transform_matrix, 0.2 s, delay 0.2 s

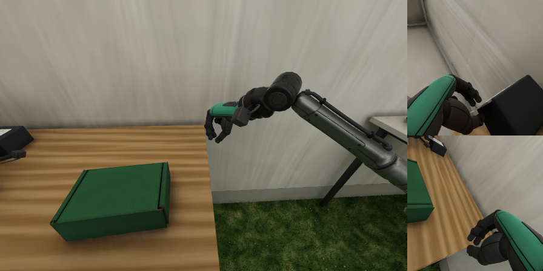R 571 -35 933, 14 14 -98, 67 71 20, 5, tips 15 37 125, 23 56 125, 6 57 125, -10 40 66, -21 39 59. L 628 805 856, 55 70 -46, -28 -36 -89, 20, tips 15 -29 125, 23 -64 126, 6 -64 126, -10 -40 66, -21 -39 60. Base. Head 0 21. Camera 205 0 1203, 81 0 -59, 0 -100 0
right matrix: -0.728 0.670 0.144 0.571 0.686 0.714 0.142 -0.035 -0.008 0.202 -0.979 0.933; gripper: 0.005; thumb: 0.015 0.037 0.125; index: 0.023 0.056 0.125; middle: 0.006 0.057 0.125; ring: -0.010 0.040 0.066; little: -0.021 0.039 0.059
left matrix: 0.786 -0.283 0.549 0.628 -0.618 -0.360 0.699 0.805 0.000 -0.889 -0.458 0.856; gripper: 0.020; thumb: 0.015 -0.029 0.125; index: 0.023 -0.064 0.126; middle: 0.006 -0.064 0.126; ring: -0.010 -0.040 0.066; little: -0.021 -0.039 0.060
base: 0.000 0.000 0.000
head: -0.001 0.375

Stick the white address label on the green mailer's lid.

right matrix: -0.728 0.670 0.145 0.571 0.686 0.714 0.142 -0.035 -0.008 0.202 -0.979 0.933; thumb: 0.015 0.036 0.124; index: 0.023 0.057 0.125; middle: 0.006 0.056 0.125; little: -0.020 0.039 0.059
left matrix: 0.786 -0.283 0.549 0.627 -0.618 -0.360 0.699 0.805 0.000 -0.889 -0.458 0.858; gripper: 0.003; thumb: 0.015 -0.038 0.125; index: 0.023 -0.053 0.126; middle: 0.006 -0.055 0.126
head: 0.002 0.378
